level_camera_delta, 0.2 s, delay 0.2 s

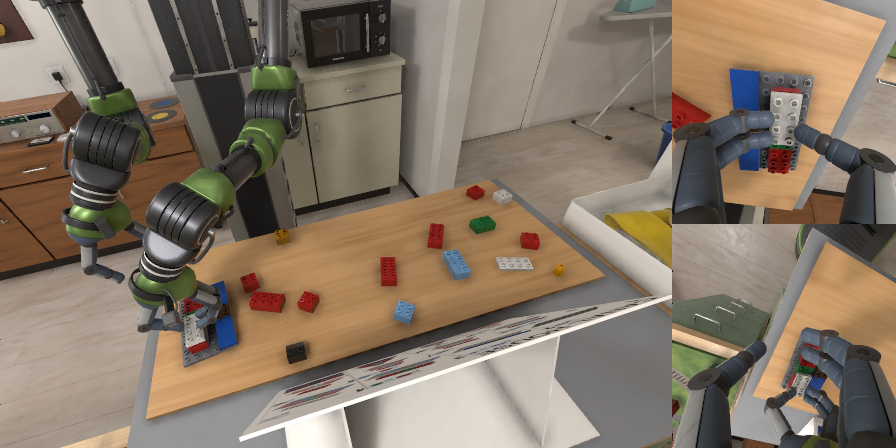R -419 426 419, 0 100 0, 71 0 71, 37, tips 0 -28 146, 12 26 146, -12 27 147. L -302 495 332, 0 100 0, -92 0 -40, 19, tips 0 18 129, 12 -18 130, -12 -18 130. Camera 547, -6 64 76, 100 9 0

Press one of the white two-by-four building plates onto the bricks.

R500500500t500500500i500500500m500500500 L500501500500500500495t500498500i500503500m500503500
